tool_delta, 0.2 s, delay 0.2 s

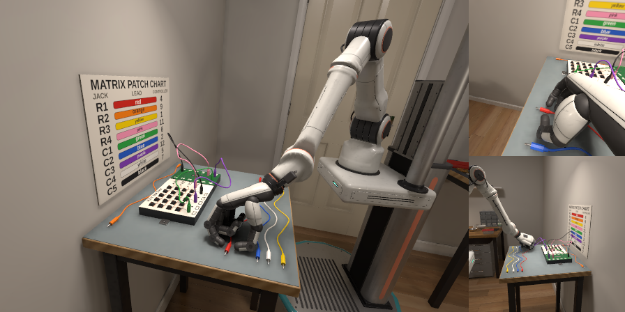R 21 414 434, -13 87 -48, -96 1 28, 11, tips 24 42 155, 25 88 157, 9 62 105, -14 57 94, -30 55 84. Base. Camera 413, 3 34 94, 100 -9 0

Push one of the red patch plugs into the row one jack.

R499499500500500500489t501509497i502490496m500499495r500500496l501500496 B500500500
